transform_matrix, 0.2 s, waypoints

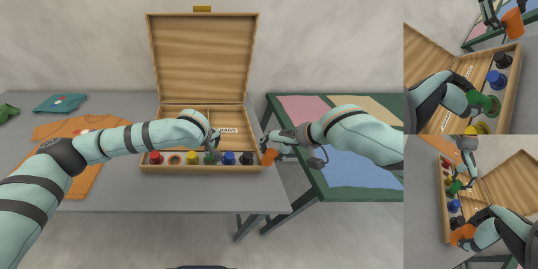R 462 -214 127, 0 0 -100, 76 65 0, 30, tips 13 16 105, 18 58 105, 3 59 105. L 507 -36 95, 2 -1 -100, -86 51 -2, 30, tips 13 -15 104, 18 -57 105, 4 -58 105. Base. Head 0 35. Camera 184 -1 507, 69 0 -72, 0 -100 0
right matrix: -0.646 0.764 0.005 0.462 0.764 0.646 -0.004 -0.214 -0.006 0.001 -1.000 0.127; gripper: 0.030; thumb: 0.013 0.016 0.105; index: 0.018 0.058 0.105; middle: 0.003 0.059 0.105
left matrix: -0.512 -0.859 0.019 0.507 -0.859 0.512 -0.009 -0.036 -0.002 -0.021 -1.000 0.095; gripper: 0.030; thumb: 0.013 -0.015 0.104; index: 0.018 -0.057 0.105; middle: 0.004 -0.058 0.105
base: 0.000 0.000 0.000
head: 0.001 0.612

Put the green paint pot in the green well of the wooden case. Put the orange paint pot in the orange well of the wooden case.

right matrix: -0.646 0.764 0.005 0.462 0.764 0.646 -0.005 -0.213 -0.007 0.000 -1.000 0.127; gripper: 0.015; thumb: 0.015 0.039 0.098; index: 0.017 0.043 0.101; middle: 0.004 0.050 0.102
left matrix: -0.512 -0.859 0.019 0.506 -0.859 0.512 -0.009 -0.037 -0.002 -0.021 -1.000 0.091; gripper: 0.015; thumb: 0.014 -0.038 0.098; index: 0.017 -0.042 0.100; middle: 0.004 -0.048 0.101
head: 0.003 0.612
